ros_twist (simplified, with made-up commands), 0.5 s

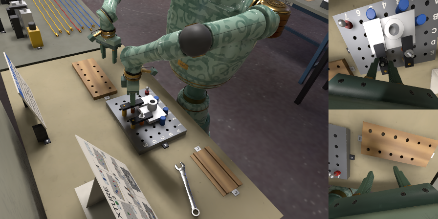R 305 -323 998, 1 0 -100, 26 -97 0, 56. L 375 -52 965, 0 0 -100, 60 80 0, 27. Base. Camera 871 563 1681, -54 -47 -69, -72 68 10

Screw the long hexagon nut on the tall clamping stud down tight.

right_twist: {linear: {x: 0.000, y: 0.000, z: 0.000}, angular: {x: 0.00, y: 0.00, z: 0.00}}
right_gripper: {position: 0.056}
left_twist: {linear: {x: 0.001, y: 0.000, z: 0.001}, angular: {x: 0.01, y: -0.01, z: 2.15}}
left_gripper: {position: 0.027}
cmd_vel: {linear: {x: 0.000, y: 0.000}, angular: {z: 0.000}}
